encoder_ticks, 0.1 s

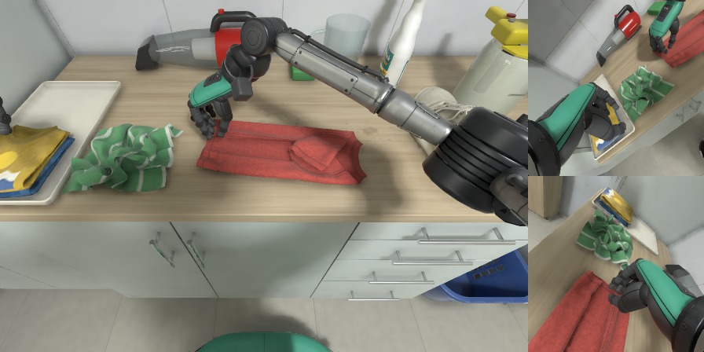R joints 76 12 -68 73 83 -66 -30, 529 106 923, 0 1 -100, 13 99 1, 8, tips 14 35 124, 22 57 127, 4 57 126, -12 58 121, -28 59 109. L joints 76 114 -55 134 96 -60 18, 371 363 1060, -1 0 -100, -99 15 1, 17, tips 15 -24 124, 15 -69 125, 6 -43 74, -10 -40 66, -21 -39 59. Torso joints 249. Base. Head 0 46. Camera 131 0 1293, 60 0 -80, 0 -100 0
2914,2181,1274,2877,2988,1293,1712,8,14,35,124,22,57,127,4,57,126,-12,58,121,-28,59,109,2913,3342,1422,3574,3145,1363,2250,17,15,-24,124,15,-69,125,6,-43,74,-10,-40,66,-21,-39,59,249,0,0,2048,2049,2570

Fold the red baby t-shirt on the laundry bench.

2909,2182,1275,2881,2986,1300,1710,14,15,31,124,21,62,126,4,62,125,-12,62,121,-28,64,109,2913,3342,1422,3574,3145,1363,2250,17,15,-24,124,15,-69,126,6,-43,74,-10,-40,66,-21,-40,59,249,0,0,2048,2049,2570
